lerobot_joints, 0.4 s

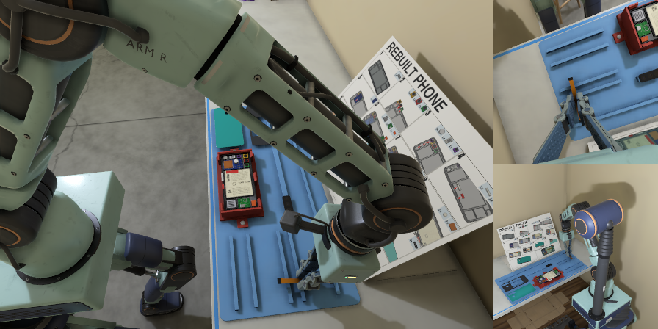R joints 1 34 -14 96 7 62 -13, 479 -102 35, -21 2 -98, 8 100 0, 8. Torso joints 305. Camera 368 -263 578, 4 63 -78, 99 -11 -3
{"j1.pos": 1.4, "j2.pos": 34.3, "j3.pos": -14.2, "j4.pos": 96.3, "j5.pos": 6.7, "j6.pos": 62.3, "j7.pos": -13.2, "grip.pos": 6, "t1.pos": 305.4}

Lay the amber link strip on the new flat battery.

{"j1.pos": -6.8, "j2.pos": 26.2, "j3.pos": -17.9, "j4.pos": 104.8, "j5.pos": 12.3, "j6.pos": 61.1, "j7.pos": 13.3, "grip.pos": 6, "t1.pos": 305.5}
